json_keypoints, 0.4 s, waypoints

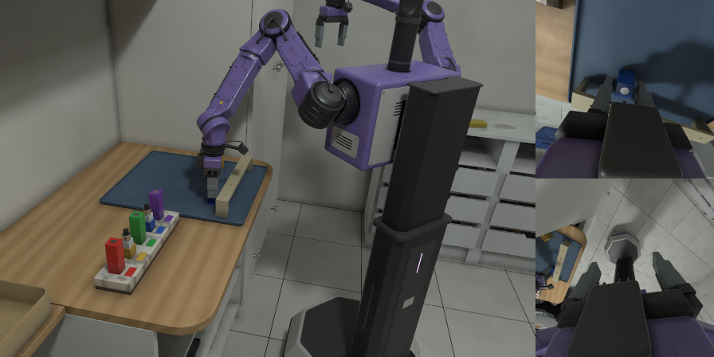R 464 -102 418, 0 0 -100, 0 -100 0, 94. L 272 456 48, 0 0 -100, 86 -51 0, 42. Base. Camera -778 986 704, 73 -51 -46, -54 -84 6
{"right": {"points": [464.5, -102.3, 538.3, 464.4, -45.2, 418.4, 464.4, -159.2, 418.3]}, "left": {"points": [272.0, 456.2, 168.3, 298.2, 440.7, 48.2, 245.0, 471.9, 48.4]}, "base": [0.0, 0.0, 0.000]}

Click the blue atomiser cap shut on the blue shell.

{"right": {"points": [464.5, -102.4, 538.3, 464.4, -45.3, 418.3, 464.5, -159.3, 418.2]}, "left": {"points": [271.6, 456.3, 175.7, 287.9, 446.7, 55.7, 254.6, 466.2, 55.8]}}
